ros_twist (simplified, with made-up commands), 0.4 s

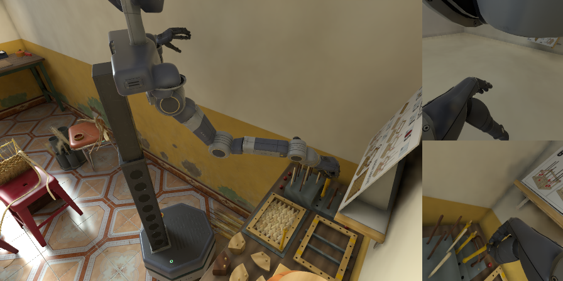R 654 -466 204, 27 -9 -96, 92 -28 28, 0, tips 16 42 122, 16 60 126, 5 51 122, -10 40 66, -21 39 60. L 280 318 601, 89 -2 -45, -35 58 -73, 96, tips 15 12 123, 21 -106 124, 4 -106 125, -13 -107 122, -28 -104 102. Base. Camera -33 -979 980, 25 75 -62, 94 -35 -5

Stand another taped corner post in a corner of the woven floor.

right_twist: {linear: {x: -0.208, y: -0.088, z: 0.024}, angular: {x: 0.00, y: 0.00, z: 0.00}}
right_gripper: {position: 0.000}
right_thumb: {thumb_x: 0.000, thumb_y: 0.000, thumb_z: 0.000}
right_index: {index_x: 0.000, index_y: 0.000, index_z: 0.000}
right_middle: {middle_x: 0.000, middle_y: 0.000, middle_z: 0.000}
right_ring: {ring_x: 0.000, ring_y: 0.000, ring_z: 0.000}
right_little: {little_x: 0.000, little_y: 0.000, little_z: 0.000}
left_twist: {linear: {x: 0.000, y: -0.001, z: 0.000}, angular: {x: 0.00, y: 0.00, z: 0.00}}
left_gripper: {position: 0.096}
left_thumb: {thumb_x: 0.000, thumb_y: 0.000, thumb_z: 0.000}
left_index: {index_x: 0.000, index_y: 0.000, index_z: 0.000}
left_middle: {middle_x: 0.000, middle_y: 0.000, middle_z: 0.000}
left_ring: {ring_x: 0.000, ring_y: 0.000, ring_z: 0.000}
left_little: {little_x: 0.000, little_y: 0.000, little_z: 0.000}
cmd_vel: {linear: {x: 0.000, y: 0.000}, angular: {z: 0.000}}
